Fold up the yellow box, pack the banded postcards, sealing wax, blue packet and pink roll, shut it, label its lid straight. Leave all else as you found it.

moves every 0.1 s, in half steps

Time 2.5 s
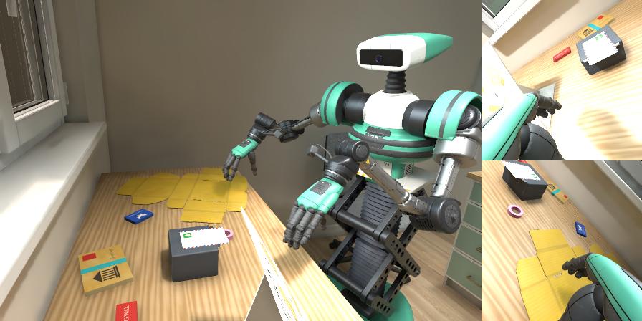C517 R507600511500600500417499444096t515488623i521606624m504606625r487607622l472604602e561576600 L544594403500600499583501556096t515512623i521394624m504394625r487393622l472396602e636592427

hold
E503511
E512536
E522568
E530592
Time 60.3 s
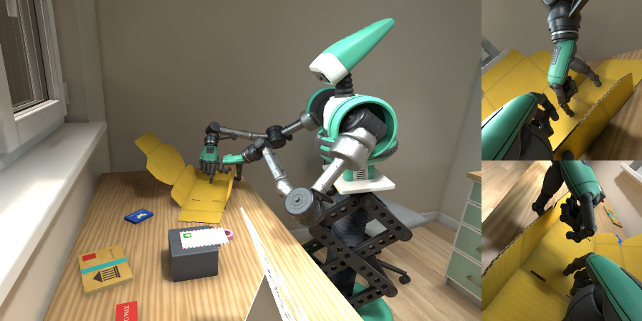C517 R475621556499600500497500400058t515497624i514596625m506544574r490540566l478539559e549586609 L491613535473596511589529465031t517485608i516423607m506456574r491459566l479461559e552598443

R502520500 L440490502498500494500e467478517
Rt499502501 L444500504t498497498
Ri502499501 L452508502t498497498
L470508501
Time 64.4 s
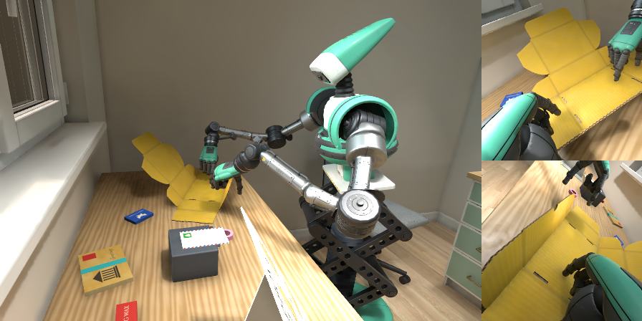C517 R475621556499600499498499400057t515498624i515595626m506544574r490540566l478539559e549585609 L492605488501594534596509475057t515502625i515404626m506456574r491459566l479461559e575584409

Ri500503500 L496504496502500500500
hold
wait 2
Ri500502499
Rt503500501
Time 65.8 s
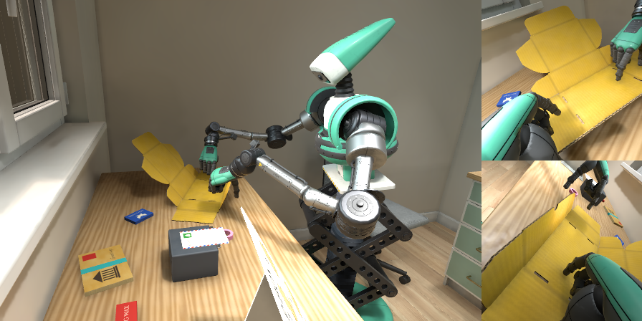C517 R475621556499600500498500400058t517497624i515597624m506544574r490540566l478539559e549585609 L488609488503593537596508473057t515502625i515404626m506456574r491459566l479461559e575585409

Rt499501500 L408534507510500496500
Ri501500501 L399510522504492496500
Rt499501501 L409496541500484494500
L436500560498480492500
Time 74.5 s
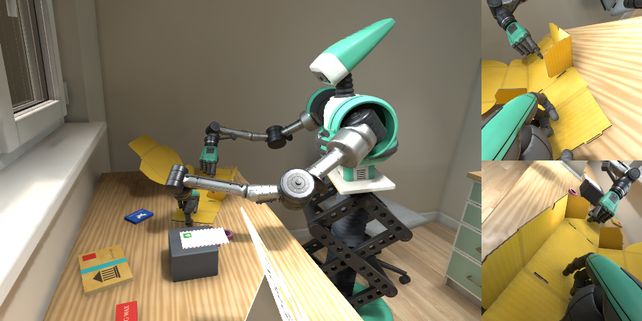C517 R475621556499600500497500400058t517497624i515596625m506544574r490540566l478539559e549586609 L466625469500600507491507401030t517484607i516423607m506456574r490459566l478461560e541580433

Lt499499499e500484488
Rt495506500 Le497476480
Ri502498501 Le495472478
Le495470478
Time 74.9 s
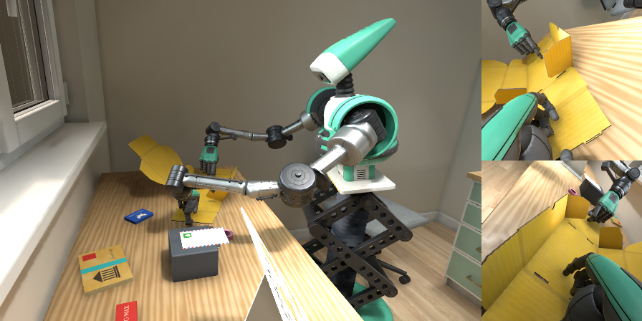C517 R475621556499600500497500400058t516497624i515596625m506544574r490540566l478539559e549586609 L466625469500600506492506401029t516484607i516423607m506456574r490459566l478461560e540576429

Rt495506501 L498506504e495468482
Ri502497502 Lt499499499e493468484
Rt494506501 Le494466486
Ri502497501 Le492466488
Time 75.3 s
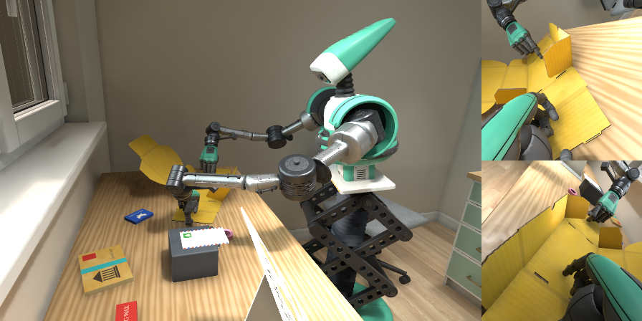C517 R475621556499600499497499400057t516498625i515596626m506544574r490540566l478539559e549586609 L466625469500600507491507401029t516484607i516423607m506456574r490459566l478461560e539569426

R500532502 Le492466492
Rt494505500 Lt500499500
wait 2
Rt493506500
Ri502498500
Lt500499499
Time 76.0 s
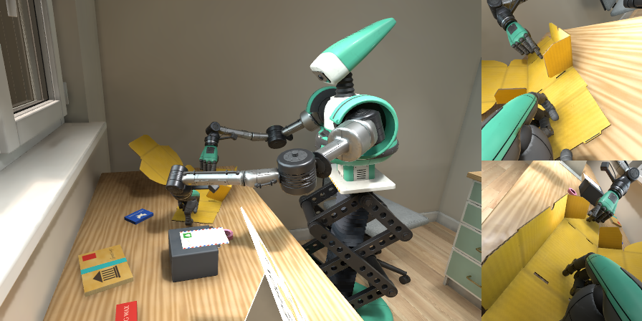C517 R475621556499600499496499400058t516497624i515596626m506544574r490540566l478539559e549586609 L466625469500600507491507401029t516484607i516423607m506456574r490459566l478461560e538564425

hold
Rt492506500 L498504506
L498496506510500498500
L496488504524500497500
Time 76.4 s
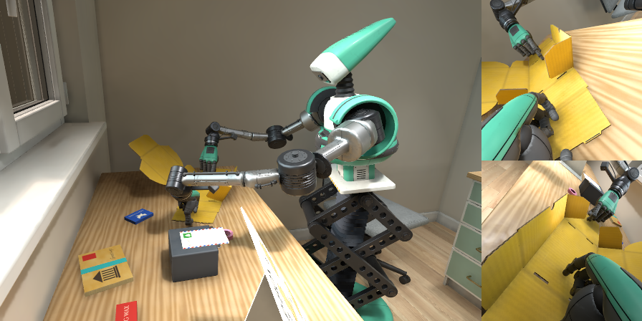C517 R475621556499600500496499400058t516497624i515596625m506544574r490540566l478539559e549586609 L466624469501599511492511401029t516484607i516423607m506456574r490459566l478461560e539564424

L496482502534500497500
L498482502536500497500
L498476504534502497500
Rt491507500 L496468508528502495500e496500504
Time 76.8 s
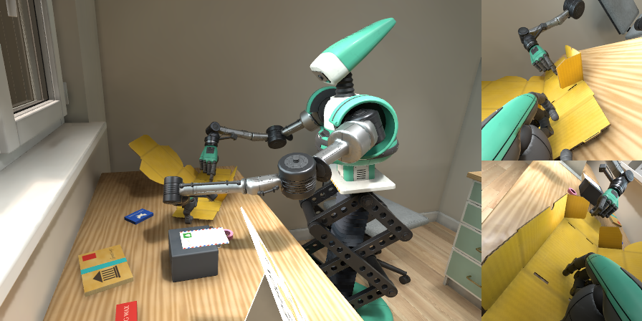C517 R475621556499600499496499400058t516497624i515596625m506544574r490540566l478539559e549586609 L466620469502595531492531405029t516484607i516423607m506456574r490459566l478461560e539567425

L497460518518500497500e498492496
L499456528508500498500e504488490
L501456540500502500500t499498499e504486488
L502462546494502498500
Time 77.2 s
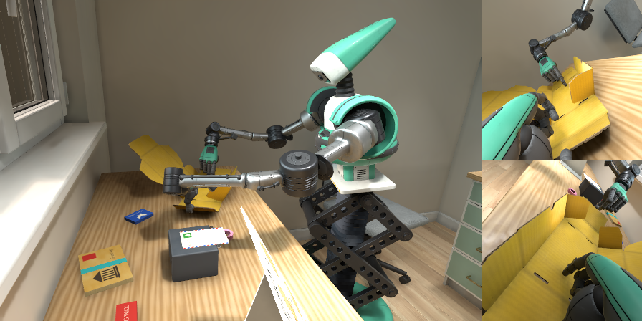C517 R475621556499600500496499400057t513498624i515596625m506544574r490540566l478539559e549586609 L466610474503593537491537408029t516483607i516423607m506456574r490459566l478461560e539565424

L500472550492500498500
Rt495506500 L500478550492500500500
Rt497506500i502498501 L499482540490500500500
Rt499505500 L499482530488500500500
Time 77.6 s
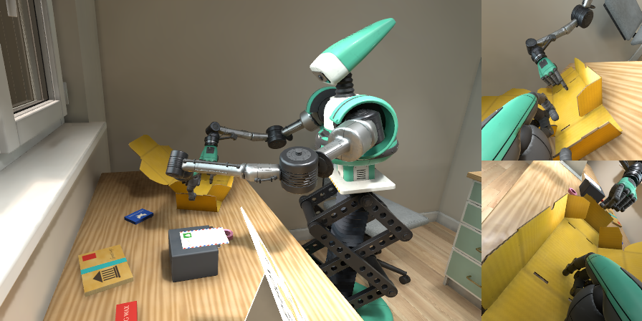C517 R475621556499600500497499400055t509500624i515596625m506544574r490540566l478539559e549586609 L467605481502595530492530405028t516482606i516423607m506456574r490459566l478461560e539562423

Rt501504501 L499472532482500501500t500501500
Rt502503501 L502460544478500501500
Rt503502501i501497501 L502454564474500501500
Rt504503501 L503456580472500503500e469460529
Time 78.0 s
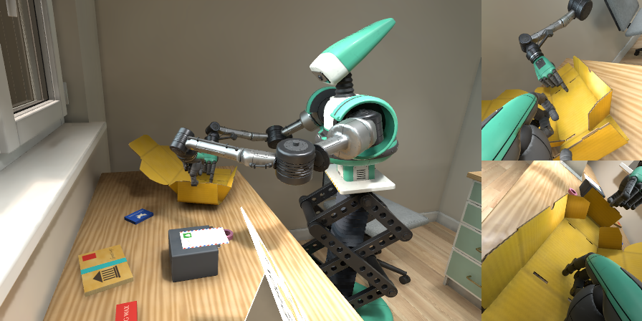C517 R474621556499600499497499400055t509500624i516596626m506544574r490540566l478539559e549586609 L468597491501599515492515401029t516483607i516423607m506456574r490459566l478461560e536557424

Rt505503502 L503466596472502503500e464460543
Rt507503501 L506480604474500501500e462468555
Rt507503501 L506498604480500501500e464480561
Rt508502501 L503508598486500500500
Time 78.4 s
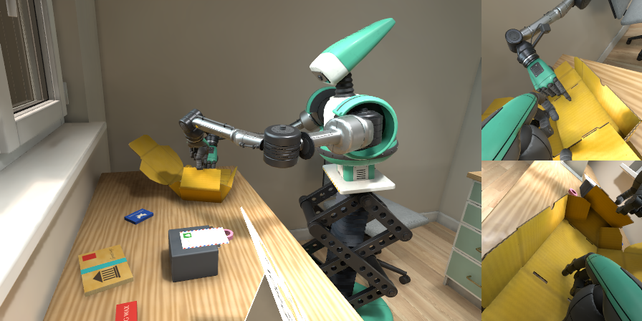C517 R474621556499600499498499400055t510500624i516595626m506544574r490540566l478539559e549586609 L470593508500600499491499400029t516483607i516423607m506456574r490459566l478461560e529551435

Rt509502501i500498500 L503518584
Rt510502501 L502520570
Rt510501501 L499512520t500501500
Rt511501501i499499500 L493496466
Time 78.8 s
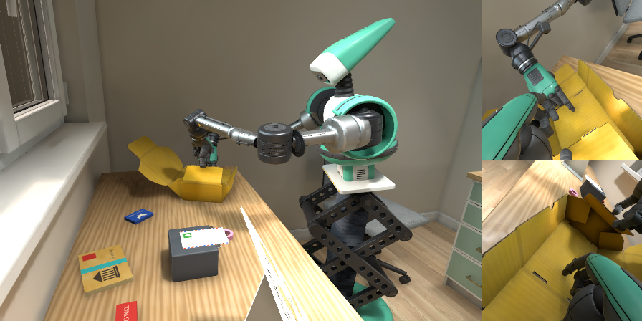C517 R474621556498600500498500400055t511500625i516595626m506544574r490540566l478539559e548585609 L471596519500600496491496400029t516483607i516423607m506456574r490459566l478461560e526551443

Rt512501501 L489486426502500500500e518490451
L489484420504500500500
Rt512501500i499499500 L489492424506500500500t501500500
Rt511501500 L492504432506500498500
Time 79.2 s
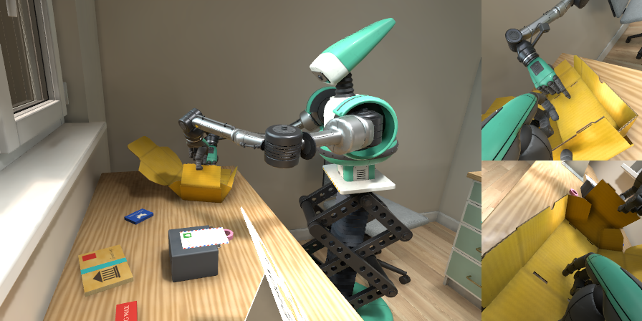C517 R474621556499600500498500400057t515498625i515595625m506544574r490540566l478539559e548585609 L469593504500600499491499400029t516484607i516423607m506456574r490459566l478461560e530550433

Rt510501500 L492508454504500498500
Ri499499500 L495506480
L496502498
Rt505502500
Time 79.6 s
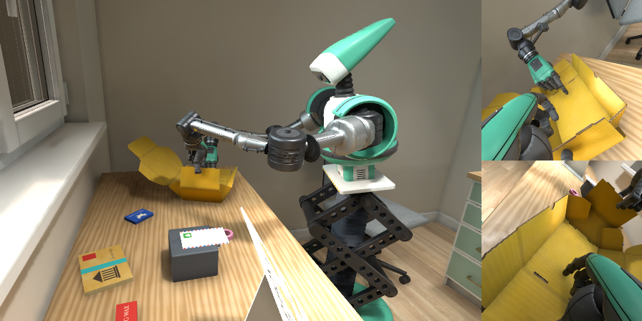C517 R475621556499600500498500400058t520497624i515596625m506544574r490540566l478539559e548586609 L469594499500600501491501400029t517484607i516423607m506456574r490459566l478461560e532551430

Rt503502500 Lt499500500
Rt502502501
Rt501502501i500499501 Lt499499500
Rt500503501 L494504502
Rt499503500
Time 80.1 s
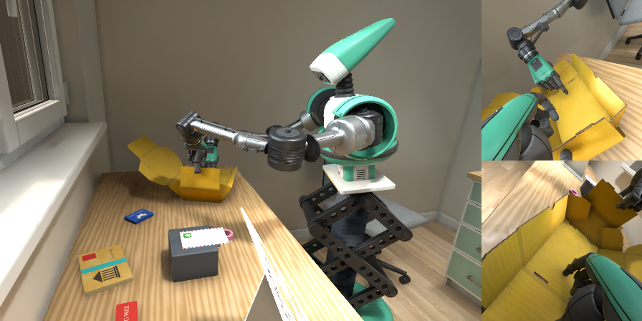C517 R475621556499600500498499400058t519497625i515595626m506544574r490540566l478539559e549586609 L469594500500600500491500400029t516483607i516423607m506456574r490459566l478461560e531551430

Rt498503500
hold
Rt497503500
Rt497503500 L494504490502500500500
Rt496503501 L491508466504500500500
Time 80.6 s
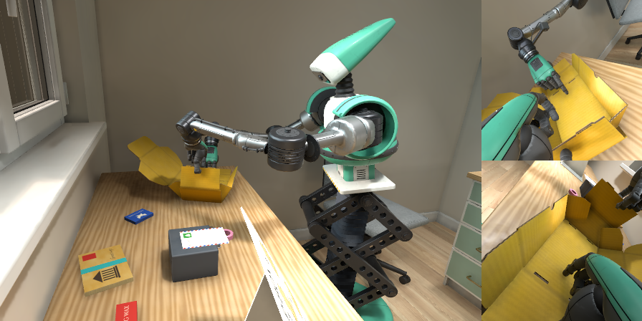C517 R475621556499600499497499400058t519497624i514596626m506544574r490540566l478539559e549586609 L469594499500600501491501400028t516483607i516423607m506456574r490459566l478461560e532552430

Rt495503501i501499500 L490510444510500498500
Rt495504501 L490504438522500497500
Rt494504500 L490496442532500497500
L490490448534500497500e523514473
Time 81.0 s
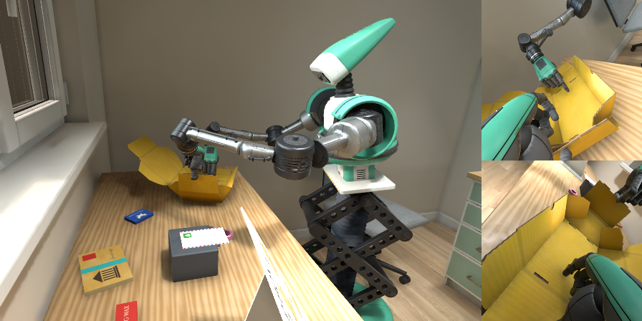C517 R475621556499600500497500400058t518497625i514596625m506544574r490540566l478539559e549586609 L468594488501599515491515401028t516483607i516423607m506456574r490459566l478461560e536555424

Rt493504500 L490492448534500495500e519514479
Rt493504500 L490502436536500495500e517518483
Rt492504500i502499500 L489524426534500495500
Rt492505500 L489548428528500497500
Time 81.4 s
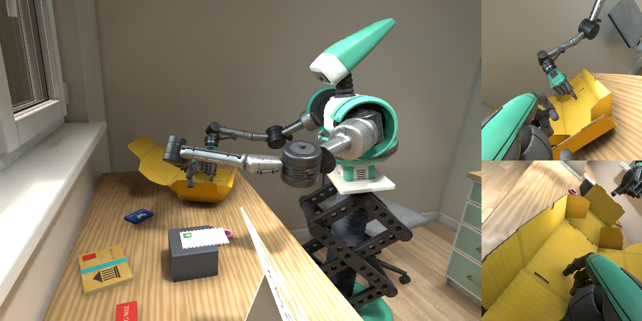C517 R475621556499600500497500400058t518498624i514596625m506544574r490540566l478539559e549586609 L467593478503593536492536407028t516483607i516423607m506456574r490459566l478461560e540559420

Rt491505500 L492572446520500497500
L495590474510500498500
L498598504
Rt490506500 L499600530
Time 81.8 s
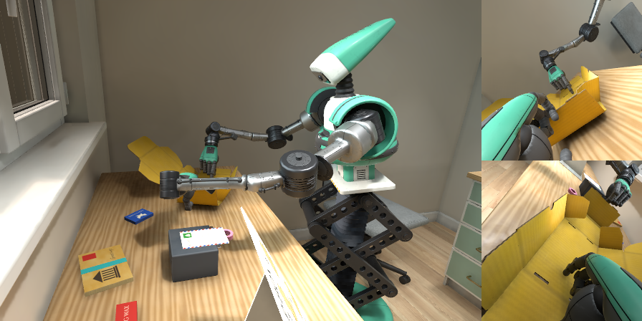C517 R475621556499600500496500400058t516498624i515596625m506544574r490540566l478539559e549586609 L466609469504588547492548412028t516483607i516423607m506456574r490459566l478461560e539566424

Ri502499501 L502584548
Rt492506500 L502550560i500500501e497516516
Rt494506501 L500516564e498504506
L500502566e500502504
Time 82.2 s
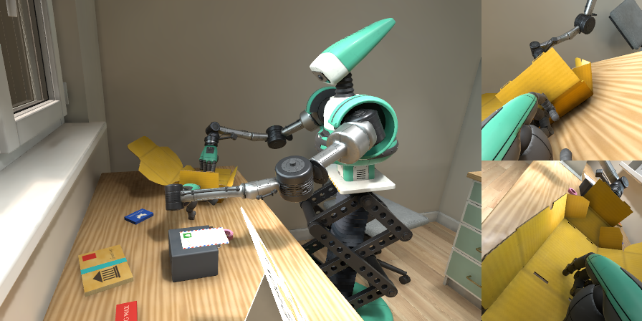C517 R475621556499600500497500400056t511499624i515596625m506544574r490540566l478539559e549586609 L467619480504588547492547412028t515483607i516423608m506456574r490459566l478461560e539570428

Rt497506501 L502504564e500506504
Rt499505500 L500504556
Rt501504500 L500504546
Rt503504500 L499504542
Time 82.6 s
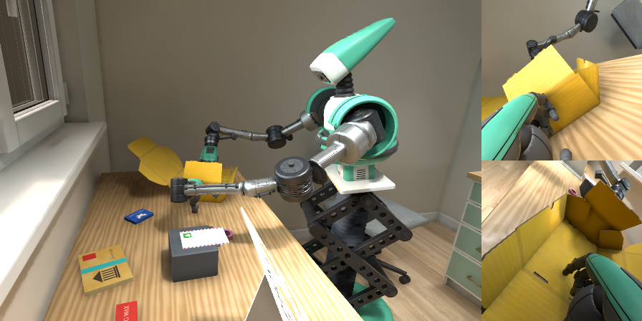C517 R475621556499600500497500400056t509499624i515596625m506544574r490540566l478539559e549586609 L468620491504588547492547412028t515483607i516424608m506456574r490459566l478461560e538572429

Rt504504501 L499502524i500499500
Rt505503501 L495500484i500498500
Rt506503501 L492496444i500497500
Rt507504501 L489494422i500497500
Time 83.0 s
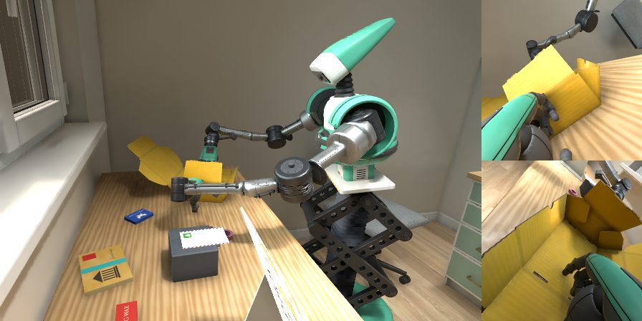C517 R474621556499600499498499400056t510499624i516596625m506544574r490540566l478539559e549585609 L468619489504588547492547412028t515483607i516423608m506456574r490459566l478461560e539572429

Rt508503501i500498500 L489482426498500500500
L490456442492500500500e501466474
Rt509504501 L493428464486500501500i500501500
Rt510504502i499498501 L495410484482500501500
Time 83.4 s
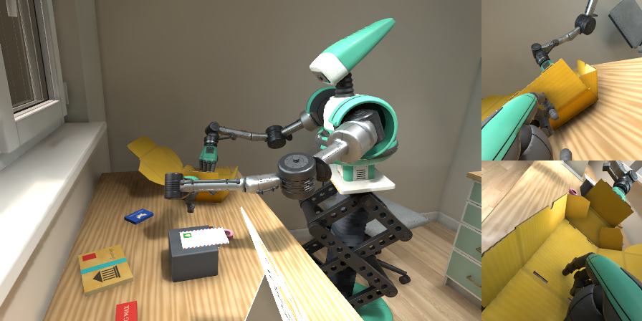C517 R474621556499600500498500400056t511499624i516596625m506544574r490540566l478539559e549586609 L467611477503590542492543410029t515483607i516422608m506456574r490459566l478461560e539566424

Rt511504502 L496404500480500501500
Rt512504502 L496402512478500501500
L497402520474502501500e492442494
L499404526472500501500
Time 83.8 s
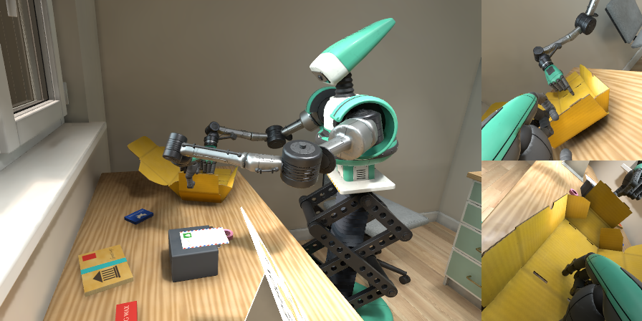C517 R474621556498600500499500400055t511499625i516595626m506544574r490540566l478539559e548585609 L467591477502596528491528404028t516483607i516423608m506456574r490459566l478461560e539556420

Rt513503501i499499500 L499418524476500501500
Rt513503500 L499454516486500500500
Rt513502500
Rt512502500
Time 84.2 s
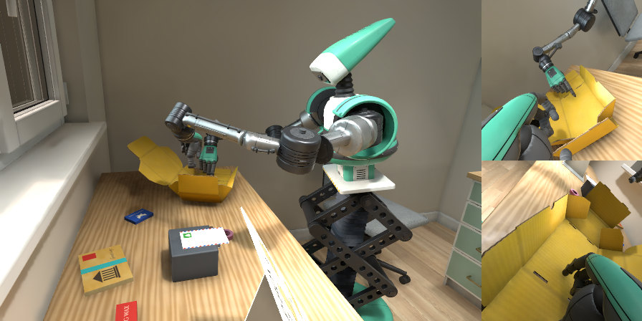C517 R474621556499600500499500400056t514499625i515596626m506544574r490540566l478539559e548585609 L467580480501599517492517402028t516483607i516423608m506456574r490459566l478461560e537549421

Rt511502500i499499499
L497502518498500500500t500504504i499496504
L500500556492498500500t500509511i499491512
L503498592486498500500t500511515i500491516
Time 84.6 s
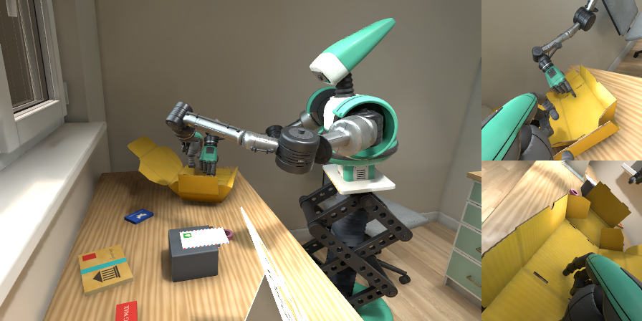C517 R474621556499600500499500400057t518498624i515596625m506544574r490540566l478539559e548585609 L467580482501599516492516402032t516485609i515420611m506456574r490459566l478461560e536549423

Rt505503501i499499501 L506498608482496501500t499508512i500494511e471480539
R504516506500504496500t503503501 L506504608482496501500t501504506i500498505e468478547
R504480508500512496500t502502501 L506516602484496501500i500498502e472486549
R506446512500520498500t502501501 L505536590488498500500t502501501e476502547
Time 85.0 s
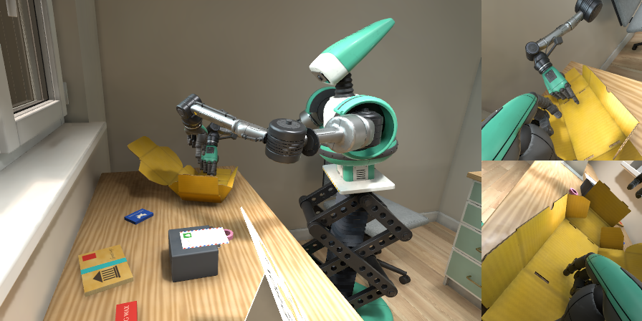C517 R475621556500600500497500400056t519499625i514597625m506544574r490540566l478539559e549586610 L469580503501600504494504400047t516496624i515411625m506456574r490459566l478461560e530546432

R506426514498530500500t497499500 L509560572t501502500i500499500e485518535
R513436516498536500500t495498499i501501500 L512582552t498502500e491532524
R513446516498540500500t495498499i501501500 L509594536t498501500e497538516
R513454516498540498500 L505600524
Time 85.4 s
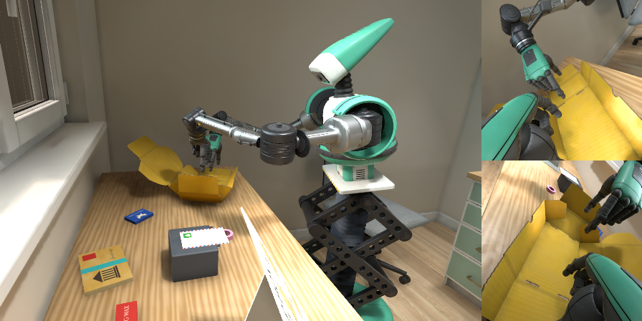C517 R477607560500600499472499404057t517498625i515596626m506544574r490540566l478539559e553584616 L471595517501600500495500400049t516497624i515409625m506456574r490459566l478461560e527551438

R514464513496538498500 L502604514
R518472509496538498500t499500500 L502600504
R522480507494538496500 L502592500
R522484505492538496500 L500578500
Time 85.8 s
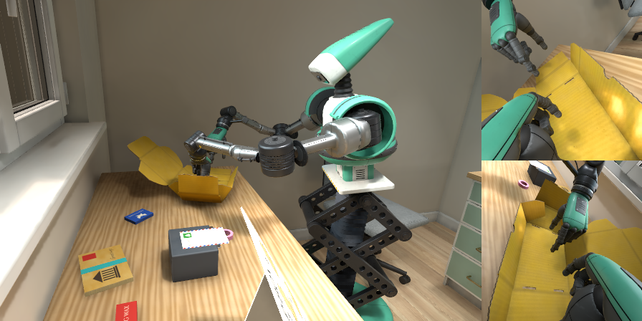C517 R481601562501600496447497415057t515498624i515596626m506544574r490540566l478539559e559585622 L471615519501600500495500400049t515497624i515409625m506456574r490459566l478461560e528560441

R522488505490538496500 L500558500e502518508
R524492503490536496500 L500536498e502508504
R524492503490536496500 L502528496
R522496503490538494500
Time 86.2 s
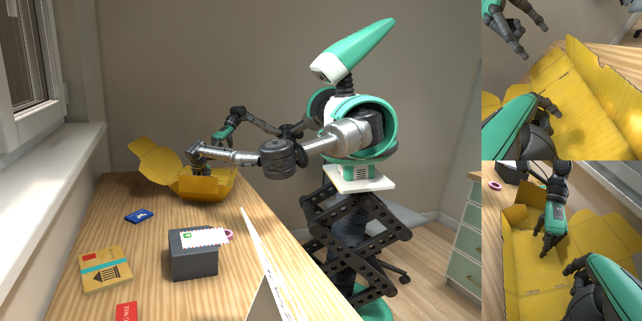C517 R485598563501599489429493430057t515498624i515596626m506544574r490540566l478539559e567586626 L471621519500600501495501400050t515498624i515410625m506456574r490459566l478461560e528562442

R518496501490538494500 Lt500499500i500498500
R518496501490536494500 Lt500498500
R520496501488536496500
R520500503488536496500
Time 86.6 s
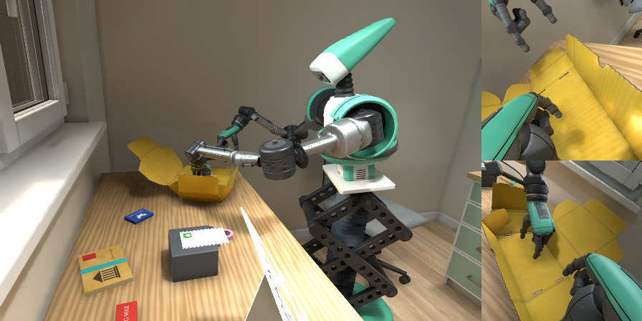C517 R491597563500598480412491454057t515498624i515596626m506544574r490540566l478539559e573588629 L471621519500600501495501400050t515498624i515410625m506456574r490459566l478461560e528562442

R520508505488536494500 Lt500498501i499498501
R516522505486536493500
R512544508482534493500 Lt500497501i499497501
R506552508482526493500
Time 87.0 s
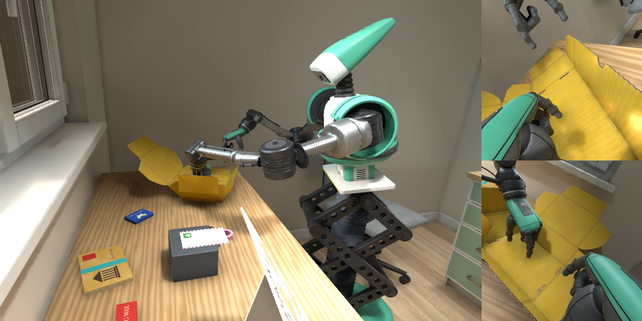C517 R495600563497595470403491479057t515498624i515596626m506544574r490540566l478539559e582591630 L471620519500600501495501400049t515498625i515411626m506456574r490459566l478461560e528562442

R502536506490514496500 Li500494499
Lt500493500i500501500m500500499r500500499l501500499
Lt501485500i501510500m500500497r500500497l501500497
R496502500500500498500 Lt501478499i501519500
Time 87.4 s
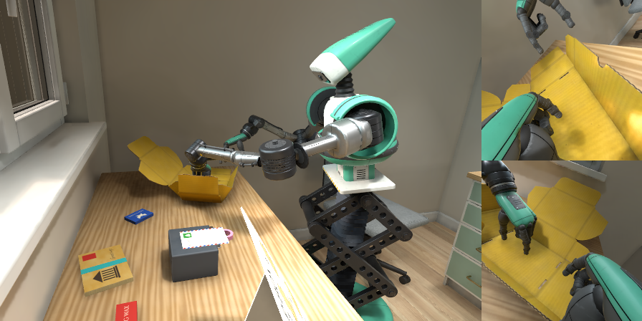C517 R496605564496594466401491486057t515498624i515596626m506544574r490540566l478539559e587592629 L471620519500600501495501400049t515497624i515410626m506456573r490459565l479461559e528562442

Lt501481500i501515500m500500497r500500497l500500497
R494514500496500498500 Lt500486500i500511500m500500497r500500497l500500498
R486546503490504498500 Lt500493500i500507500m500500497r500500497l501500498
R468558501486508499500 Lt500498500i500503500m500500497r500500497l501499498
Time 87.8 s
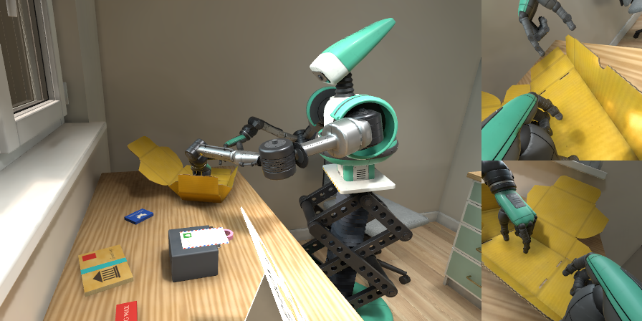C517 R495606564497593464401491486057t515498624i515596626m506544574r490540566l478539559e588594629 L471620519500600501495501400039t515489625i515414626m506456570r490460561l479461556e528562442

R432532500490510496500 Lt500501500i500501500m500500497r500500497l500499498
R406498493496512496500 Lt500503500i500499500m500500497r499499498
R405484475500516494500 Lt500504500i500498500m500500499
R430492448500520490500 Li500497500m500500501r500499501l500500501
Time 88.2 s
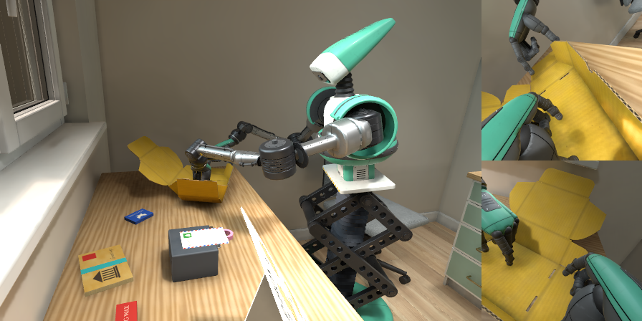C517 R480610562497591459400494495058t514496624i515596626m506544574r490540566l478539559e577597621 L471620519500600501495501400039t515490624i515414626m506456566r490459558l479460553e528562442

R463498417500522490500 Lt500505500i500496500m500500503r500500503l500500502
R487504408500520492500t502502500 Lm500500503r500500503l500501503
R500506432502512496500 Lt500506500m500500503r500500503
R501504478t504501501 Lm500500503l501501502
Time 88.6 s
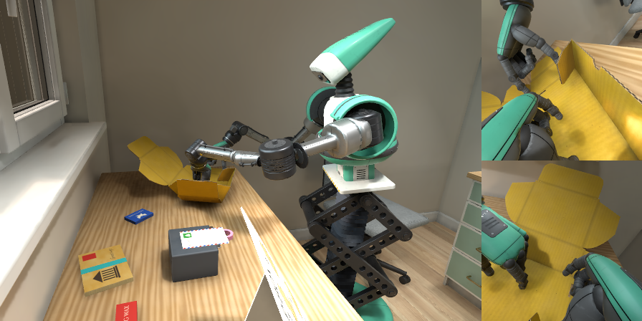C517 R475610547497591459400500507056t513499624i515596626m506544574r490540566l478539559e567600610 L471620519500600501495501400039t515489624i515414626m506456569r490459562l478460556e528562442

R495500532500502500500 Li500496499r500500502
R488500568t503500500 Lm500500502
R485500581 Ll500500501
R481502577t500499500 Lr500500501
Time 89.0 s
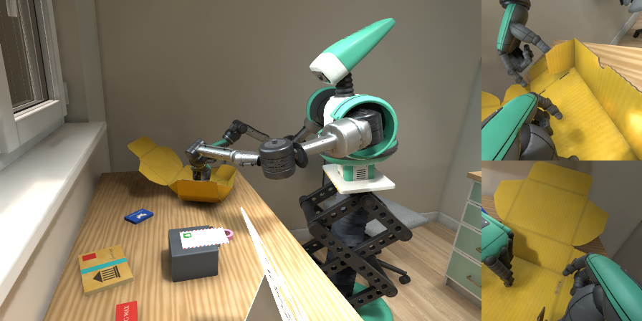C517 R474610557496591459400500508056t517499625i515596626m506544574r490540566l478539559e569598615 L471620519500600500495500400040t515490624i516414625m506456572r490459564l479461558e528562442

R472508569t498499500 Lm500500501
R464516563
R460518563
R462520559
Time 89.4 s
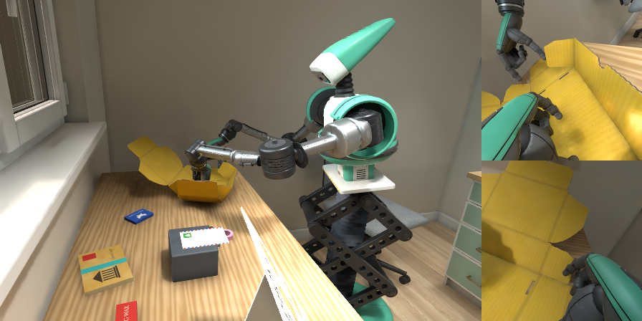C517 R469612571496591459400500508057t515498625i515596626m506544574r490540566l478539559e570596618 L471620519500600500495500400040t515490624i515413625m506456573r490459564l479461558e528562442

R464520549
R461524533500498500500 Ll500500501
R452526514500492504500
R456526490500486506500 Lt500507500
